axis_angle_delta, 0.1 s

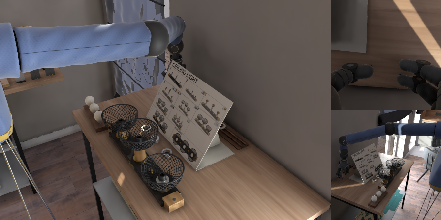R 936 89 46, 6 0 -100, -3 100 0, 42, tips 0 -33 159, 15 32 160, -15 31 161. Base. Camera 179 -1085 877, 42 72 -55, 86 -51 -2

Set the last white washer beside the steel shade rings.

position: 1.8 -3.5 0.8; rotation: -0.14 -0.41 -0.90 1.3; thumb: 0.0 0.1 0.0; index: 0.0 0.0 0.0; middle: 0.0 -0.1 0.0
base: 0.0 0.0 0.0
